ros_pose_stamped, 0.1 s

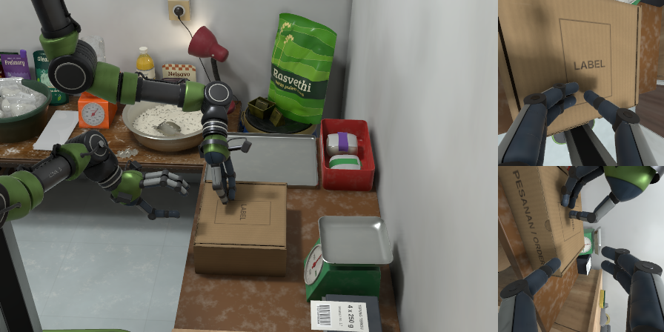R 376 20 160, 95 -6 -31, 31 -2 95, 60, tips 0 -39 145, 12 38 147, -12 38 147. L 483 94 114, 17 -39 -91, -25 -91 34, 8, tips 0 13 146, 12 -12 146, -12 -14 147. Base. Camera 517 -1112 1098, 2 80 -60, 100 -2 0
right_pose: {position: {x: 0.3759, y: 0.0200, z: 0.1602}, orientation: {x: 0.589, y: 0.555, z: 0.403, w: 0.427}}
right_gripper: {position: 0.0596}
right_thumb: {thumb_x: 0.0000, thumb_y: -0.0389, thumb_z: 0.1453}
right_index: {index_x: 0.0115, index_y: 0.0381, index_z: 0.1467}
right_middle: {middle_x: -0.0115, middle_y: 0.0375, middle_z: 0.1468}
left_pose: {position: {x: 0.4834, y: 0.0943, z: 0.1140}, orientation: {x: 0.970, y: -0.106, z: 0.109, w: 0.187}}
left_gripper: {position: 0.0085}
left_thumb: {thumb_x: 0.0000, thumb_y: 0.0128, thumb_z: 0.1457}
left_index: {index_x: 0.0115, index_y: -0.0117, index_z: 0.1464}
left_middle: {middle_x: -0.0115, middle_y: -0.0139, middle_z: 0.1468}
base: {forward: 0.0000, left: 0.0000, turn_left: 0.000}

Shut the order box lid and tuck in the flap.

right_pose: {position: {x: 0.3708, y: 0.0112, z: 0.1647}, orientation: {x: 0.589, y: 0.555, z: 0.403, w: 0.428}}
right_gripper: {position: 0.0603}
right_thumb: {thumb_x: 0.0000, thumb_y: -0.0390, thumb_z: 0.1452}
right_index: {index_x: 0.0115, index_y: 0.0386, index_z: 0.1468}
right_middle: {middle_x: -0.0115, middle_y: 0.0376, middle_z: 0.1468}
left_pose: {position: {x: 0.4834, y: 0.0944, z: 0.1054}, orientation: {x: 0.971, y: -0.106, z: 0.109, w: 0.187}}
left_gripper: {position: 0.0110}
left_thumb: {thumb_x: 0.0000, thumb_y: 0.0131, thumb_z: 0.1458}
left_index: {index_x: 0.0115, index_y: -0.0121, index_z: 0.1465}
left_middle: {middle_x: -0.0115, middle_y: -0.0182, middle_z: 0.1478}
base: {forward: 0.0000, left: 0.0001, turn_left: 0.000}
